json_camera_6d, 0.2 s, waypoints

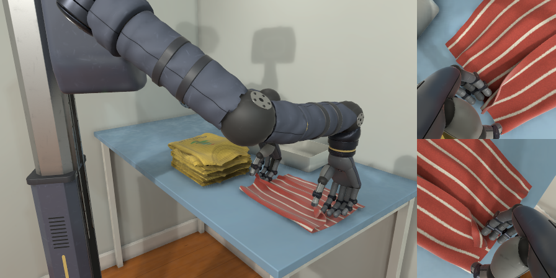R 276 161 788, -49 87 -9, 66 44 61, 45, tips 15 17 124, 21 77 125, 4 77 125, -12 77 121, -28 80 109. L 151 109 964, -49 86 -9, -66 -44 -61, 45, tips 15 -17 124, 21 -77 126, 4 -77 126, -13 -78 121, -28 -79 109. Base. Camera 442, -2 -95 -30
{"right": {"position": [0.276, 0.161, 0.788], "rotation": [-0.567, -0.237, 0.789, 0.663, 0.438, 0.607], "gripper": 0.045, "thumb": [0.015, 0.017, 0.124], "index": [0.021, 0.077, 0.125], "middle": [0.004, 0.077, 0.125], "ring": [-0.012, 0.077, 0.121], "little": [-0.028, 0.080, 0.109]}, "left": {"position": [0.151, 0.109, 0.964], "rotation": [0.569, 0.242, -0.786, -0.658, -0.441, -0.611], "gripper": 0.045, "thumb": [0.015, -0.017, 0.124], "index": [0.021, -0.077, 0.126], "middle": [0.004, -0.077, 0.126], "ring": [-0.013, -0.078, 0.121], "little": [-0.028, -0.079, 0.109]}, "base": [0.000, 0.000, 0.000]}

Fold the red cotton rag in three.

{"right": {"position": [0.277, 0.162, 0.790], "rotation": [-0.566, -0.234, 0.790, 0.720, 0.328, 0.612], "gripper": 0.050, "thumb": [0.015, 0.015, 0.124], "index": [0.021, 0.080, 0.125], "middle": [0.004, 0.080, 0.125], "ring": [-0.012, 0.080, 0.121], "little": [-0.028, 0.082, 0.109]}, "left": {"position": [0.152, 0.109, 0.965], "rotation": [0.569, 0.238, -0.787, -0.715, -0.330, -0.616], "gripper": 0.050, "thumb": [0.015, -0.014, 0.124], "index": [0.021, -0.079, 0.126], "middle": [0.004, -0.079, 0.126], "ring": [-0.013, -0.080, 0.121], "little": [-0.028, -0.081, 0.109]}, "base": [0.000, 0.000, 0.000]}
